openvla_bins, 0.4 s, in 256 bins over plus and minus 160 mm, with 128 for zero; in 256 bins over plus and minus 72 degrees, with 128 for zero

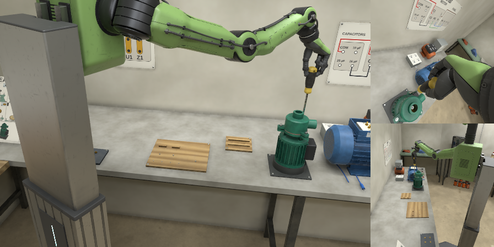R 474 -190 1218, -8 92 38, 94 -6 34, 25, tips 15 25 124, 24 66 125, 6 66 124, -10 43 56. Base. Camera 767, 2 -89 -46

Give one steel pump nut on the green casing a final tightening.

128 129 128 129 129 129 28 128 128 128 128 128 128 128 128 128 128 128 128 128 128 128
